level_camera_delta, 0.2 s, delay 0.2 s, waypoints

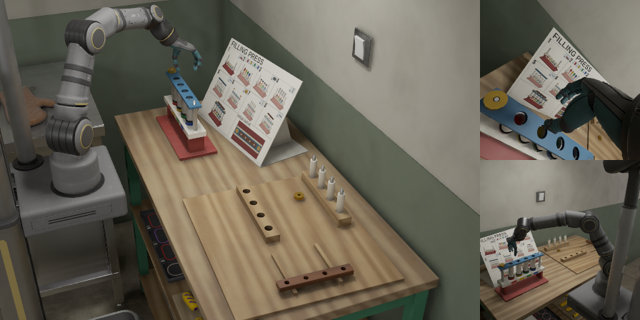R -178 849 1895, 0 100 1, 97 0 25, 44, tips 13 11 104, 18 67 106, 4 68 105. Base. Camera 1085, 0 54 84, 100 0 0

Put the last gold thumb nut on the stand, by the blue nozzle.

R574516409499516500501t500500500i500500500m500500500 B500500500
